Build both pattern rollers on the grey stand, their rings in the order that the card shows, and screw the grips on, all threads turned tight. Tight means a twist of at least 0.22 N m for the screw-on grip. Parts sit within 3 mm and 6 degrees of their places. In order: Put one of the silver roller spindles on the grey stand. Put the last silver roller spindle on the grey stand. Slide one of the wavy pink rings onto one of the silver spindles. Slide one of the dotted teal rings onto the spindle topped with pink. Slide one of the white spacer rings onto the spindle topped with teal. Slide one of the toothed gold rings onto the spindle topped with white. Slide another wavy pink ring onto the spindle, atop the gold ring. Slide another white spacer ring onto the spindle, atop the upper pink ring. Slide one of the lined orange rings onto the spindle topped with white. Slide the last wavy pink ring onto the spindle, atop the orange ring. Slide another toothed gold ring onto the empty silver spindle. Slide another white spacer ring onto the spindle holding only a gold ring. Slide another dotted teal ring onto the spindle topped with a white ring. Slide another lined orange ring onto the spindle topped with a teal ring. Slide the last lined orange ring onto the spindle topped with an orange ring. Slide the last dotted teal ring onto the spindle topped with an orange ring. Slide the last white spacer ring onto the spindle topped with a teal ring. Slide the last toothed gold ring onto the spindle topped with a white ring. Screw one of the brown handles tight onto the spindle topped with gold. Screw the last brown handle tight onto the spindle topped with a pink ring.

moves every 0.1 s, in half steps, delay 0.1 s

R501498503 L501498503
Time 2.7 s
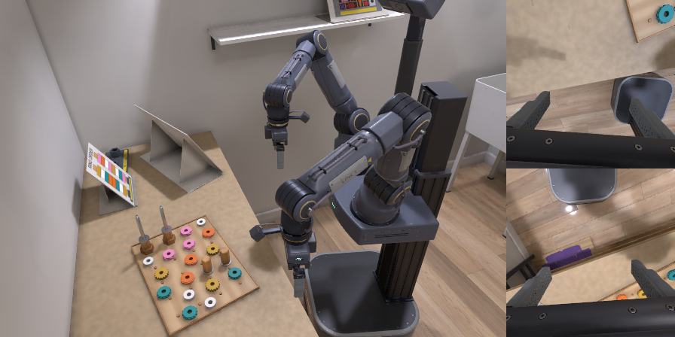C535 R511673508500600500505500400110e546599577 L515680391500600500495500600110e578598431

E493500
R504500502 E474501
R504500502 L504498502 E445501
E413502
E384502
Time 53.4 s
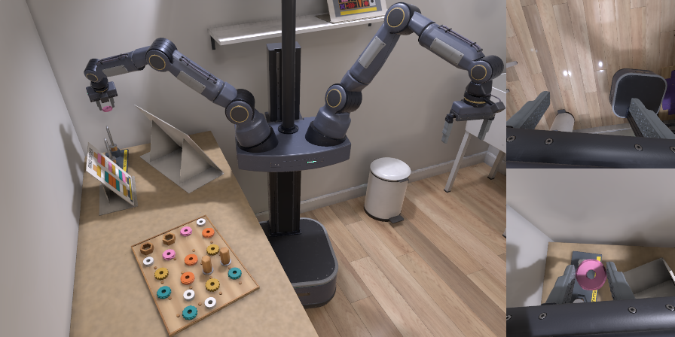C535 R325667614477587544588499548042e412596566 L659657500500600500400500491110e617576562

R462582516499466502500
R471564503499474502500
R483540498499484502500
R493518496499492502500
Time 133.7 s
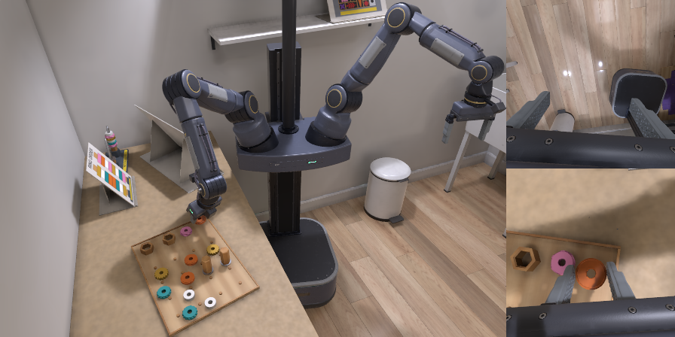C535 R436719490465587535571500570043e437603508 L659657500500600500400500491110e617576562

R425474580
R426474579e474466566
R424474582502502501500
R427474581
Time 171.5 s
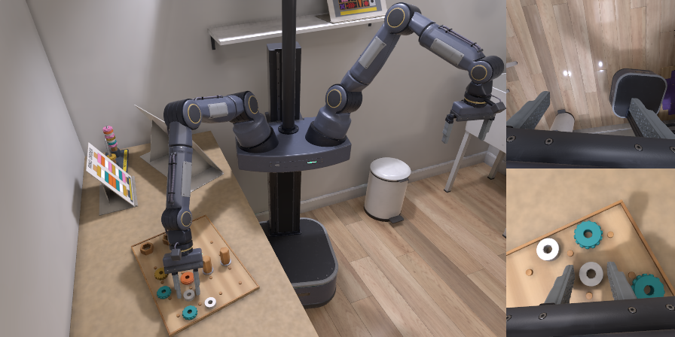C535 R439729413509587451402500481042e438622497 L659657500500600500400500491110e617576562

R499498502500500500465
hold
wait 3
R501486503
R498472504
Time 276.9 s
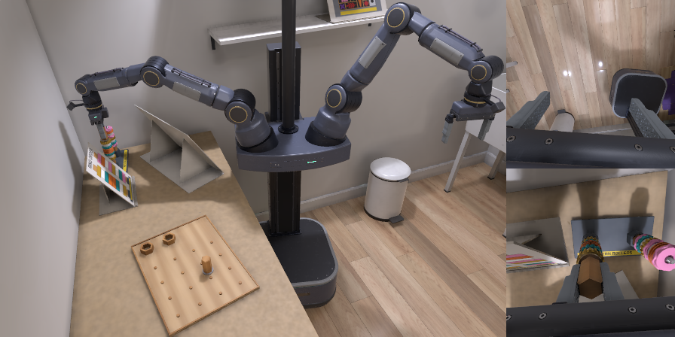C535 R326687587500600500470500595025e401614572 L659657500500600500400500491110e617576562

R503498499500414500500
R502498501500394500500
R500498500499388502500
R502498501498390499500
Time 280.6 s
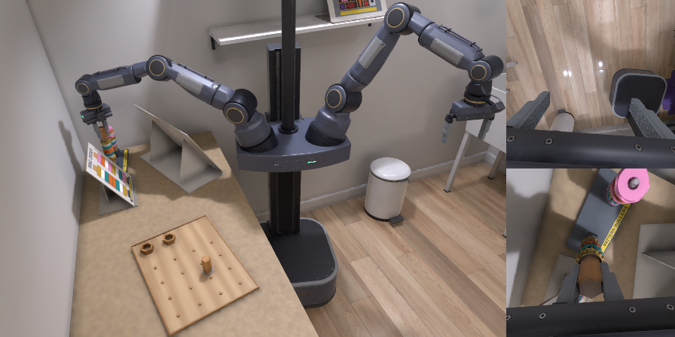C535 R326687586500600500572499570025e403615586 L659657500500600500400500491110e617576562

R502500501500606500500
R502500501500610500500
R502500501500612500500
R502500501500610500500
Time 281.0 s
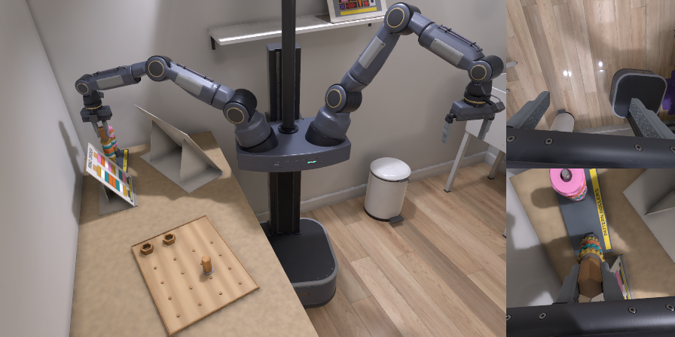C535 R326687586500600500600500502025e403615584 L659657500500600500400500491110e617576562

R502500501500610500500
R502500501500612500500
R502500501500612500500e498500495
R502500501500610500500
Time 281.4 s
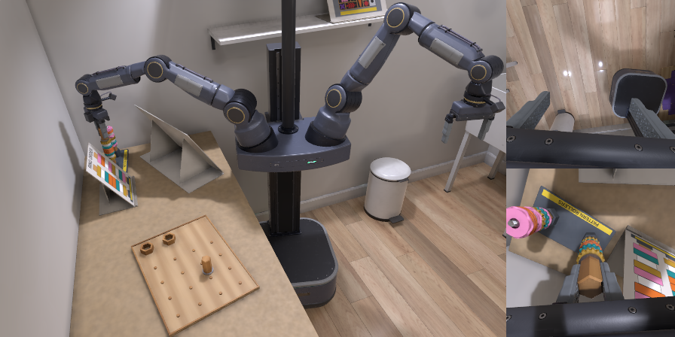C535 R326687586500600500570500429025e403614582 L659657500500600500400500491110e617576562

R504500502500610500500
R502500501500614500500
R503500499499610497500
R503500499499610497500
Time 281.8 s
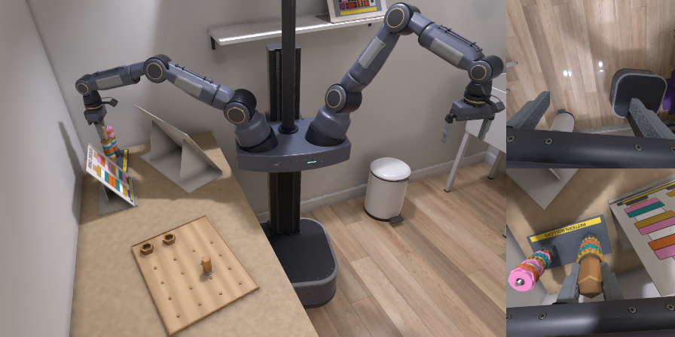C535 R326687587499600500498500400025e403613580 L659657500500600500400500491110e617576562

R503500499500612500500
R503500499500612500500
R503500499498610499500
R503500499498610499500
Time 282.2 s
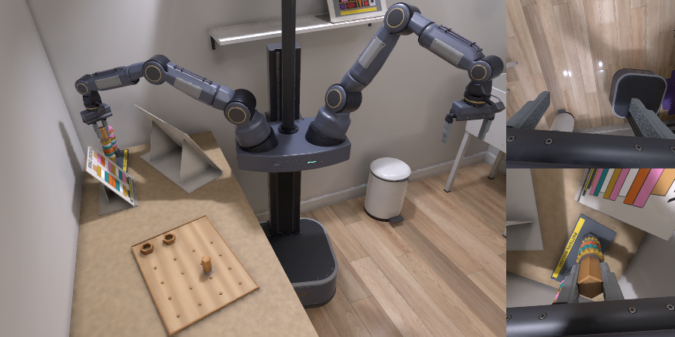C535 R326687587500600501426500433025e402613577 L659657500500600500400500491110e617576562

R503500499498610499500e497500496
R503500499498610499500
R502500501498610499500
R503500499500612500500
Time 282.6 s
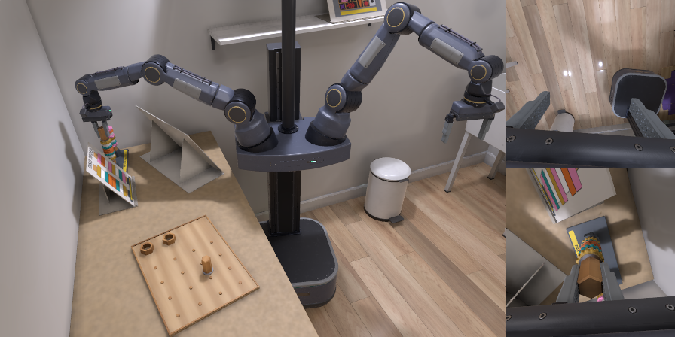C535 R326687587500600500400500506025e402613575 L659657500500600500400500491110e617576562

R503500499500612500500
R503500499500610500500
R500500500498610499500
R500500500498604499500
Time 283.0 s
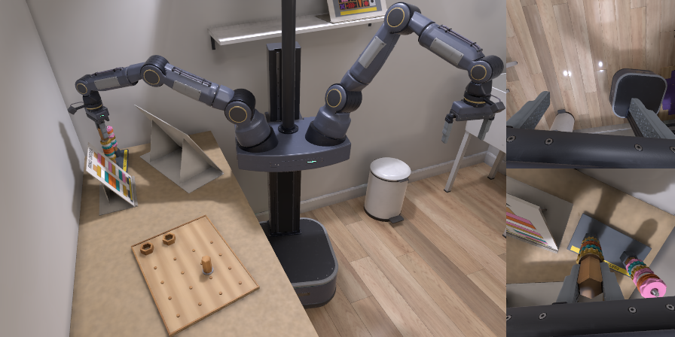C535 R326687586500600500436499577025e402613572 L659657500500600500400500491110e617576562

R502500501500566500500
R503500499500526500500
hold
hold
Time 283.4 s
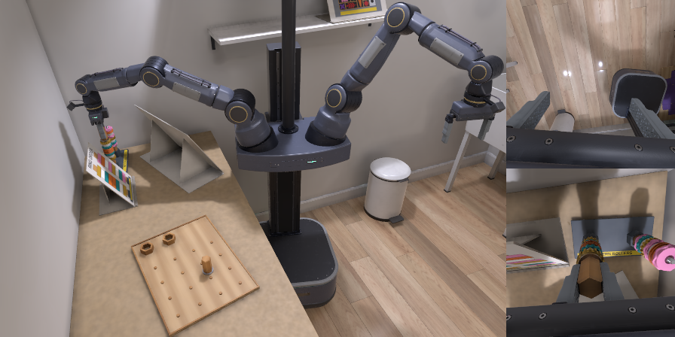C535 R326687586500600501470499596025e401613571 L659657500500600500400500491110e617576562

R502498501498500499513
hold
hold
hold
R502498501500492500500
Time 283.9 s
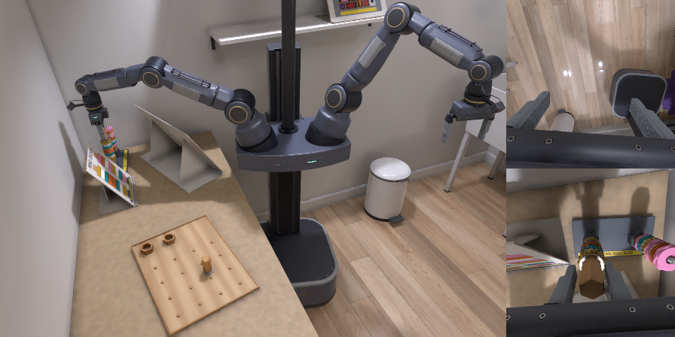C535 R326687586500600500470500596038e401613571 L659657500500600500400500491110e617576562

R502498501500454500500
R502498501500414500500
R501498503500394500500e502500517
R501498503500390500500
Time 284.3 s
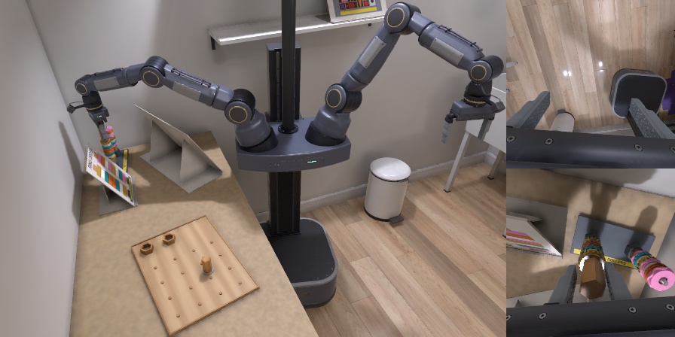C535 R326687586500600500434500576038e401613572 L659657500500600500400500491110e617576562

R501498503500390500500
R502498501500390500500
R502498501500388500500
R502498501498390499500
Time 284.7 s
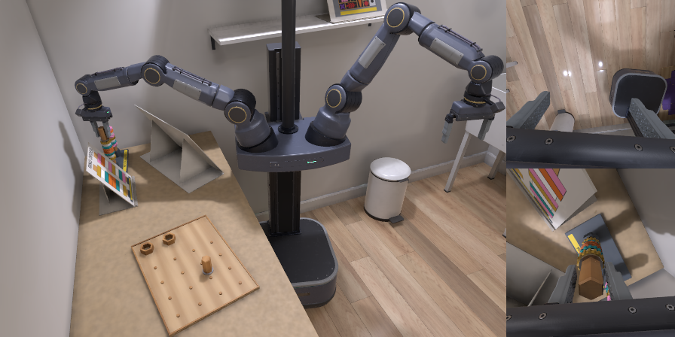C535 R326687586500600500400500506038e402613574 L659657500500600500400500491110e617576562

R502498501498388499500
R502500501500390500500
R502500501500390500500
R500498500500388500500
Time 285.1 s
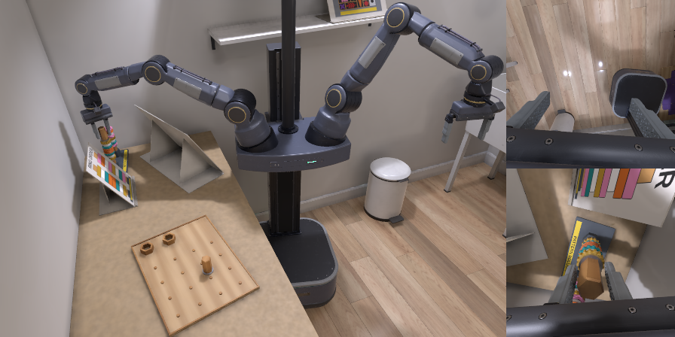C535 R326687586500600500427500431038e402613577 L659657500500600500400500491110e617576562

R500498500500390500500e501502519
R502498501500390500500
R504498502498392499500
R502500501500388500500
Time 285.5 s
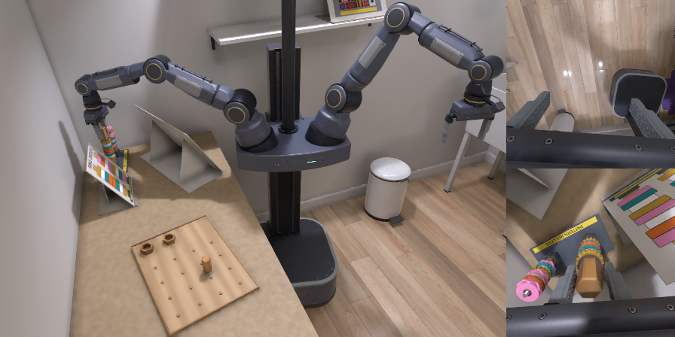C535 R326687586500600500499500400038e403613580 L659657500500600500400500491110e617576562

R500500500500390500500
R502498501500388500500
R502498501500390500500
R502498501500388500500
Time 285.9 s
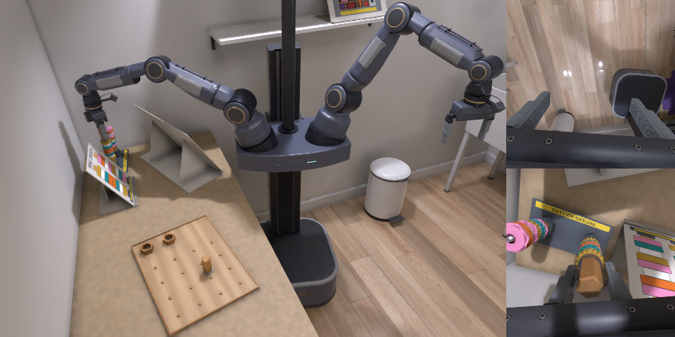C535 R326687586500600500571500430038e403614582 L659657500500600500400500491110e617576562

R502500501500388500500
R502498501498390499500
R502498501500390500500
R502498501499390502500
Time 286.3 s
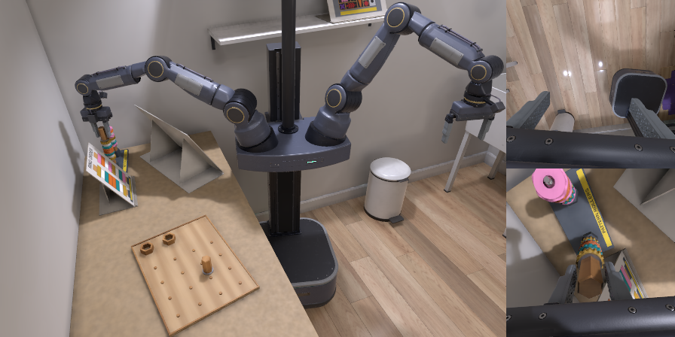C535 R326687586501600500600499503038e403614584 L659657500500600500400500491110e617576562

R500498500499390502500e502504517
R500498500500396500500
R501498503500434500500
hold
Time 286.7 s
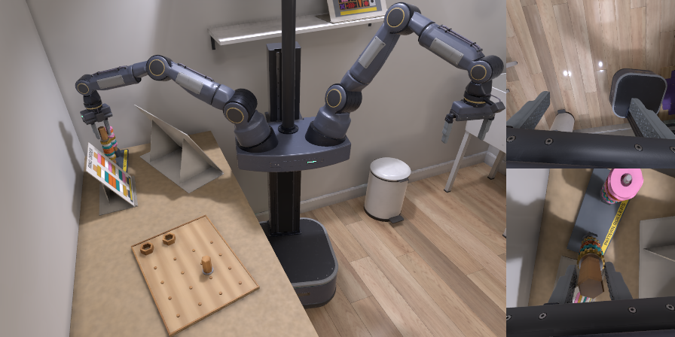C535 R326687586500600500571500571038e403615586 L659657500500600500400500491110e617576562

hold
R503500499500500500462
hold
R502498501
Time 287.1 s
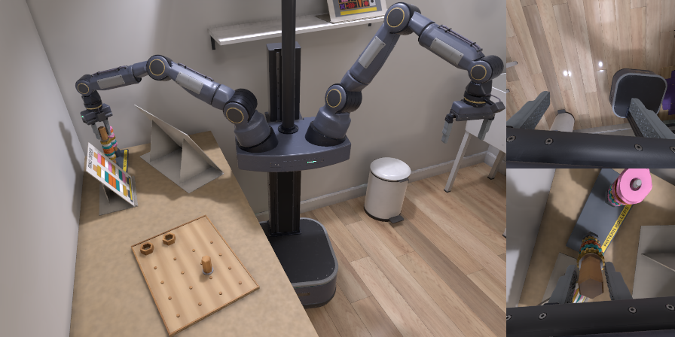C535 R326687586500600500567500574038e403615587 L659657500500600500400500491110e617576562

hold
hold
hold
R502498501500508500500
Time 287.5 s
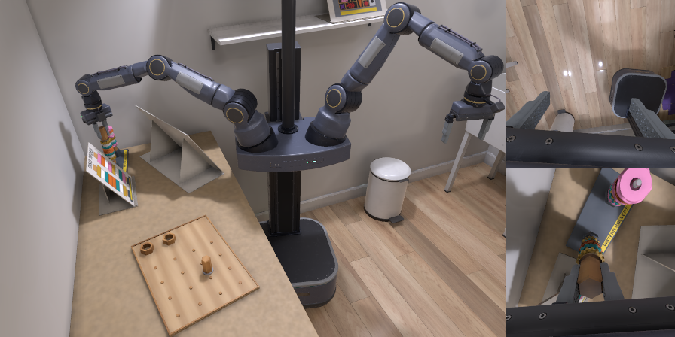C535 R326687586500600500567500574025e403615587 L659657500500600500400500491110e617576562

R502498501500546500500
R500498500500586500500
R500498500500606500500
R502498501500610500500
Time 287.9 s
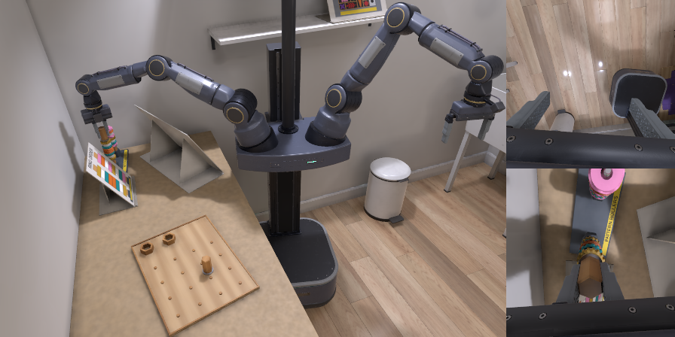C535 R326687586500600500592500540025e403615586 L659657500500600500400500491110e617576562

R502498501500610500500
R502498501500612500500
R502498501501610498500
R502498501501612498500e499502493
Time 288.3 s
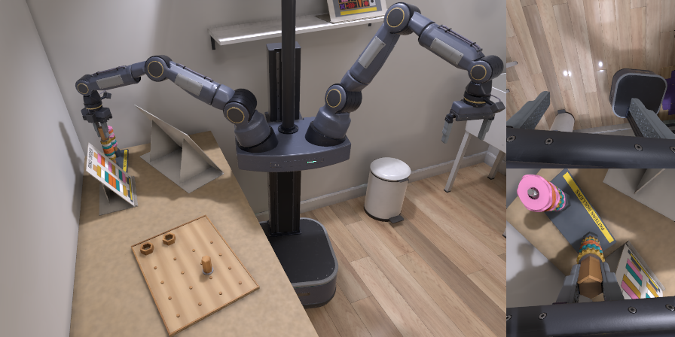C535 R326687586500600500593500463025e403614583 L659657500500600500400500491110e617576562

R504498502501612498500
R504498502500612500500
R504498500500612500500
R504498500500612500500
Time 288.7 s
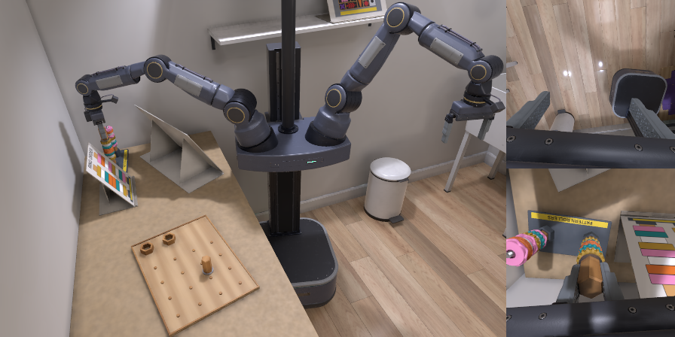C535 R326687586499600500537500407025e403613581 L659657500500600500400500491110e617576562

R503498499499610497500
R503498499499610497500
R503498499498612499500
R504498500500610500500
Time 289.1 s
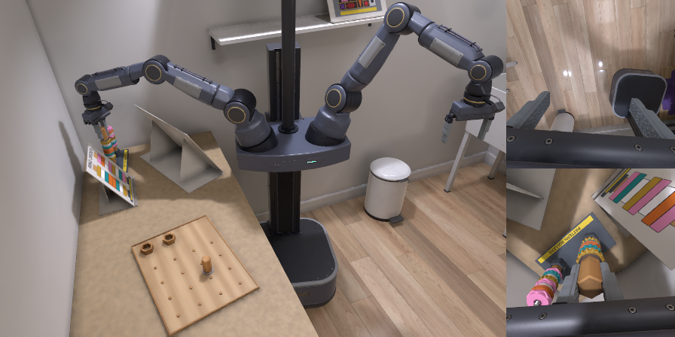C535 R326687587500600500459500409025e402613578 L659657500500600500400500491110e617576562

R503498499500612500500
R503498499498610499500e497502496
R503498499498610499500
R503498499498610499500
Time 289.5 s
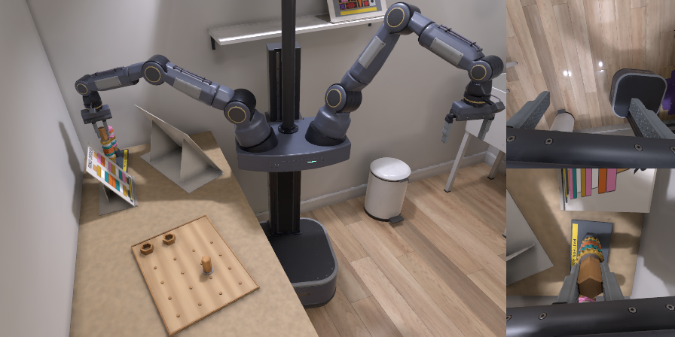C535 R326687587500600500406500467025e402613576 L659657500500600500400500491110e617576562

R503498499500610500500
R503498499500612500500
R503498499500610500500
R502498501498610499500
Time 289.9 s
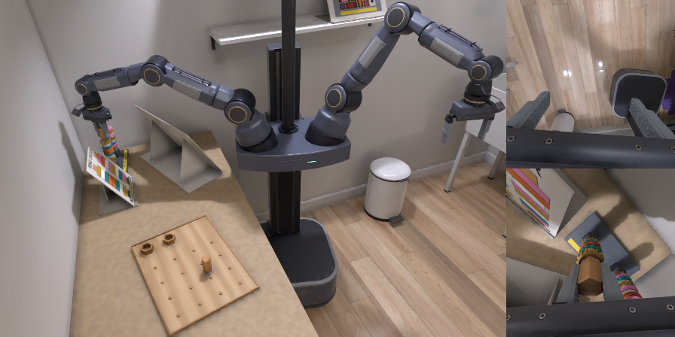C535 R326687586500600501411500545025e402613574 L659657500500600500400500491110e617576562

R502498501498612499500
R503498499500604500500
R503498499500566500500
R502498501500526500500
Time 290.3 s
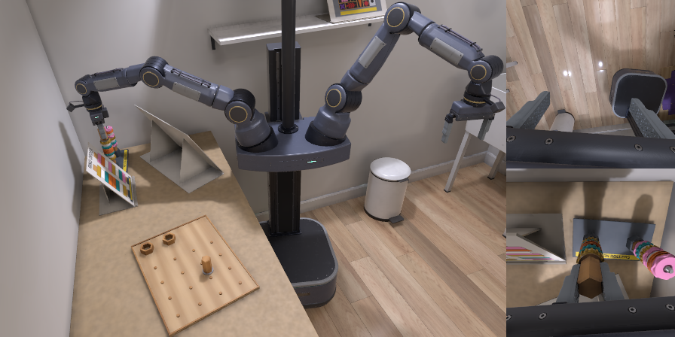C535 R326687586500600500466500594025e401613571 L659657500500600500400500491110e617576562

hold
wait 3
R502498501500500500513
hold
hold
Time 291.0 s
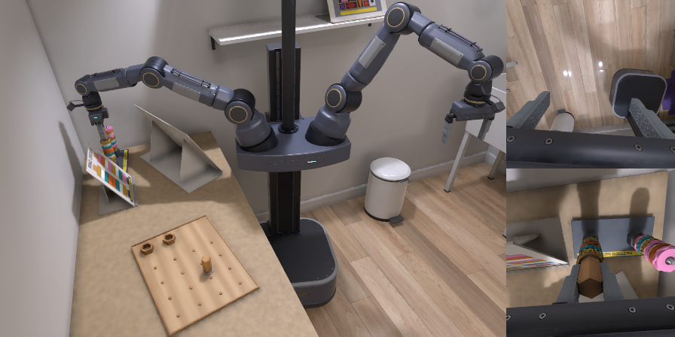C535 R326687586500600500470500595025e401614571 L659657500500600500400500491110e617576562

hold
hold
hold
R502498501498476499500
R502498501498434499500
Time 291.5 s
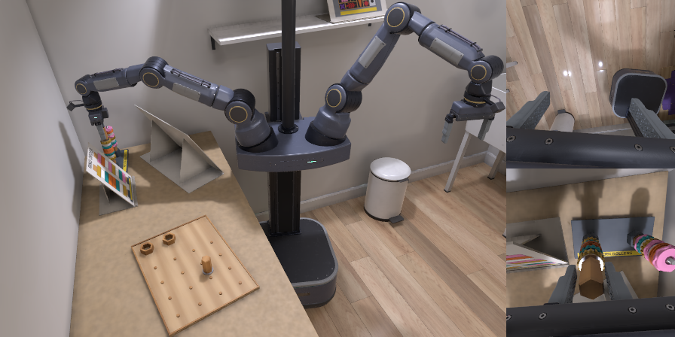C535 R326687586500600500470500595038e401614571 L659657500500600500400500491110e617576562

R502500501500402500500e503498515
R502500501499390502500
R502498501499390502500
R502496501500390500500
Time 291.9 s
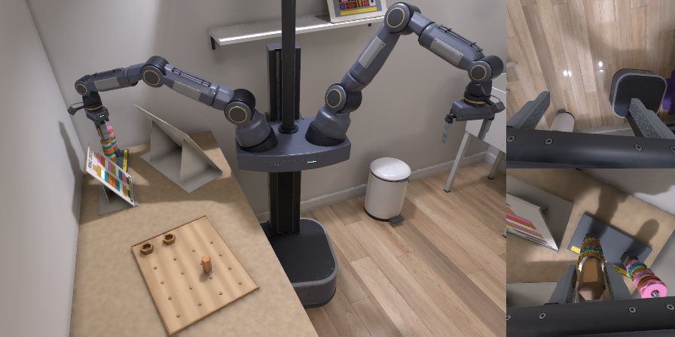C535 R326688586500600500421500561038e402613573 L659657500500600500400500491110e617576562

R502498501500388500500
R502498501500388500500
R502498501500392500500
R501498503500390500500
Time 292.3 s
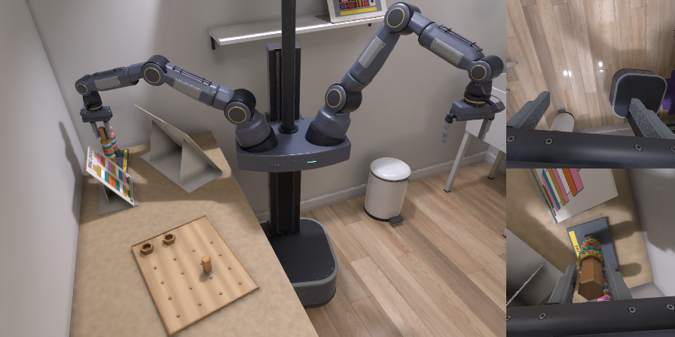C535 R326687586500600500401500485038e402613575 L659657500500600500400500491110e617576562

R502500501500388500500
R502500501500388500500
R502498501500388500500e502502517
R502498501500388500500
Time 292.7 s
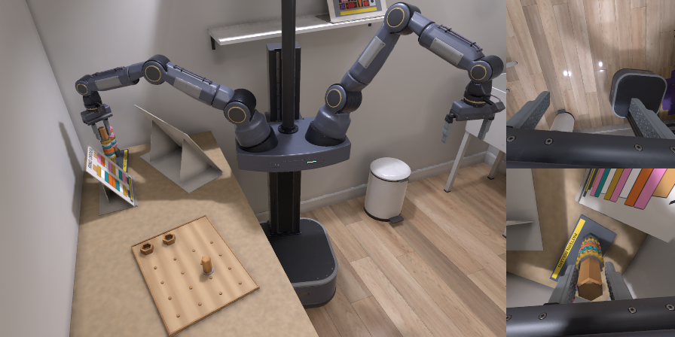C535 R326687586500600500442500419038e402613577 L659657500500600500400500491110e617576562

R502498501500388500500
R502498501500388500500
R502498501500390500500
R500498500500388500500
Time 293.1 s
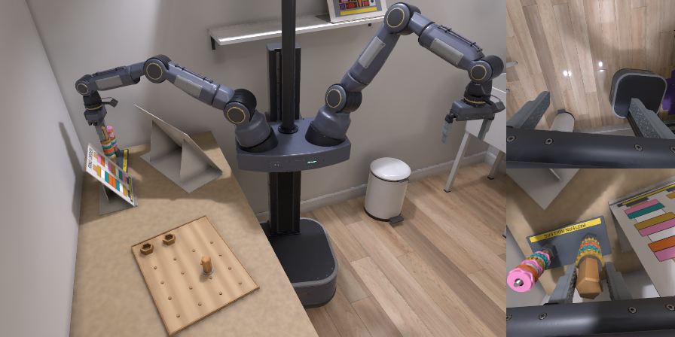C535 R326687586500600500518500402038e403613580 L659657500500600500400500491110e617576562

R502498501500388500500
R502500501500388500500
R502500501500388500500
R502500501500390500500
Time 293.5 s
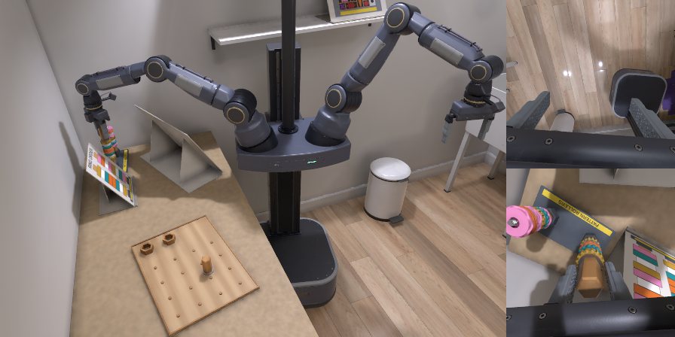C535 R326687586500600500584500446038e403614582 L659657500500600500400500491110e617576562

R502498501500390500500e502504517
R502498501500388500500
R500498500500388500500
R500498500500390500500
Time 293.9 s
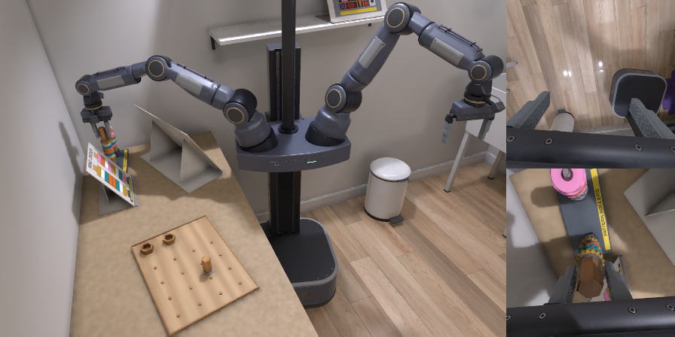C535 R326687586500600500597500523038e403615585 L659657500500600500400500491110e617576562

R502498501500412500500
R502498501500456500500
R502498501
hold
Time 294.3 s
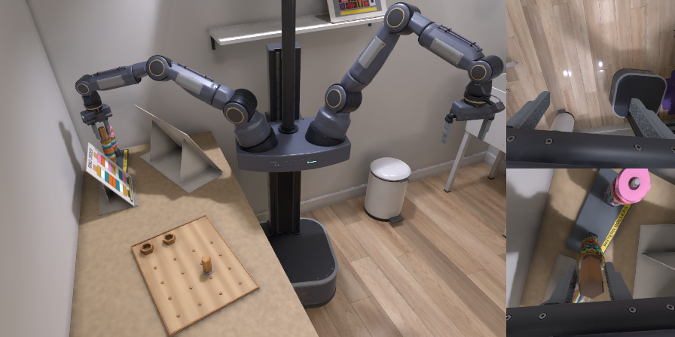C535 R326687586500600500568499574038e403615586 L659657500500600500400500491110e617576562

R502500501500502500462
hold
hold
hold
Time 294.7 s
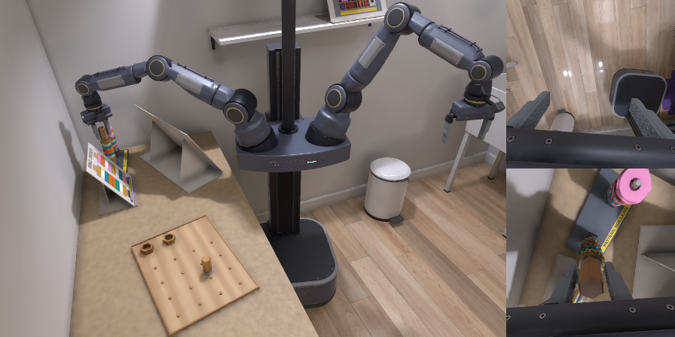C535 R326687586500600500568499574038e403615586 L659657500500600500400500491110e617576562

hold
hold
hold
hold
R502498501500524500500
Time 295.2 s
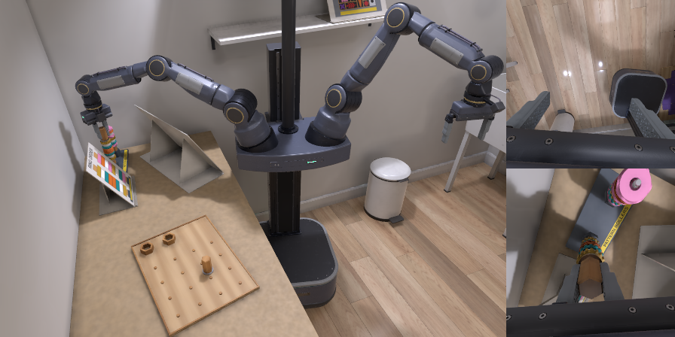C535 R326687586500600500568499574025e403615586 L659657500500600500400500491110e617576562

R502498501500566500500
R502498501500598500500
R502498501500610500500
R502498501500612500500
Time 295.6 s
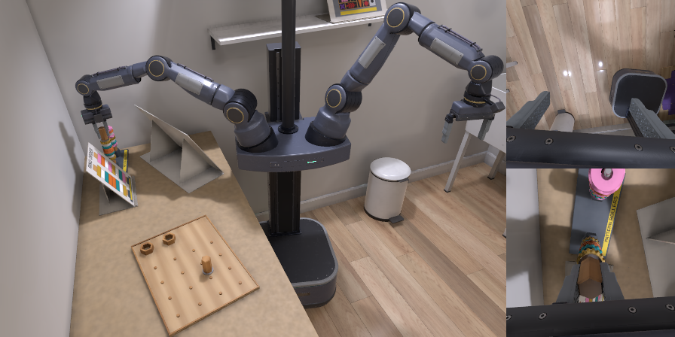C535 R326687586500600500591500541025e403615585 L659657500500600500400500491110e617576562

R502498501500612500500
R503498499500612500500e498498495
R503498499500612500500
R502498501500610500500
